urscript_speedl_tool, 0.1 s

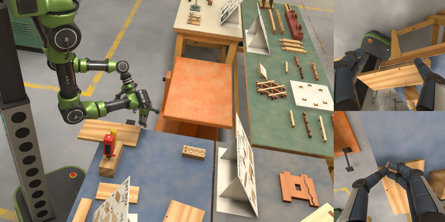R -9 1241 1373, 1 100 0, -25 0 -97, 0, tips 0 -10 144, 12 6 146, -12 1 144. L -123 1256 1531, -12 98 -15, 84 2 -55, 112, tips 0 65 146, 12 -64 146, -12 -64 146. Base. Camera 2108, 6 64 77, 100 -9 0

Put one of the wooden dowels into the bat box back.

speedl(in_tool([-0.232, -0.069, 0.008, 0.01, 0.00, -0.62]), a=5) # right
rq_move(255) # right
set_thumb([0.000, 0.000, 0.000]) # right
set_index([0.000, 0.000, 0.000]) # right
set_middle([0.000, 0.000, 0.000]) # right
speedl(in_tool([0.000, 0.000, 0.000, 0.00, 0.00, 0.00]), a=5) # left
rq_move(29) # left
set_thumb([0.000, 0.000, 0.000]) # left
set_index([0.000, 0.000, 0.000]) # left
set_middle([0.000, 0.000, 0.000]) # left
set_base([0.000, 0.000, 0.00])
